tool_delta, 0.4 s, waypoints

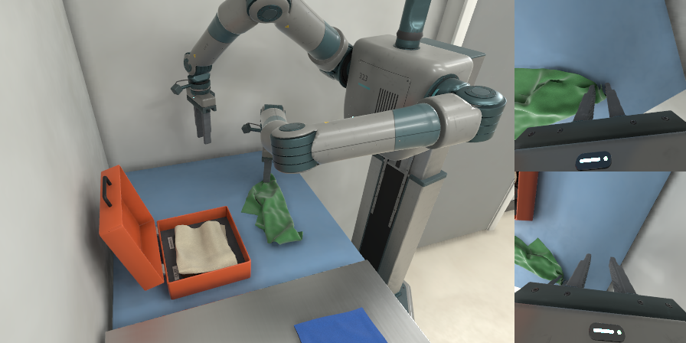R -176 581 1048, 0 100 0, -54 0 84, 44. L 48 725 1020, -4 99 12, 6 -12 99, 24. Base. Camera 749, 1 57 82, 100 -2 0

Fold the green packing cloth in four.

L502498465501500500508 B500500500
